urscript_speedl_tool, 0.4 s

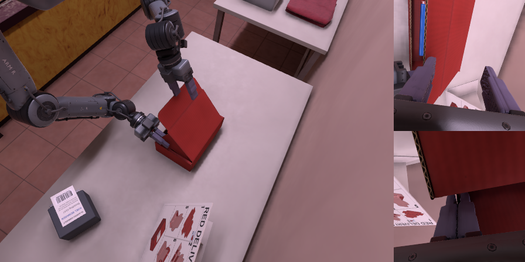R -40 822 399, 82 21 -54, 55 -2 83, 6. L 16 646 503, 37 90 -22, 76 -43 -48, 65. Base. Camera 1732, 8 87 48, 100 -9 0

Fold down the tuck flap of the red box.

speedl(in_tool([0.000, 0.000, 0.000, 0.00, 0.00, 0.00]), a=5) # right
rq_move(255) # right
speedl(in_tool([-0.009, 0.000, -0.001, 0.00, 0.00, 0.00]), a=5) # left
rq_move(78) # left
set_base([0.000, 0.000, 0.000])
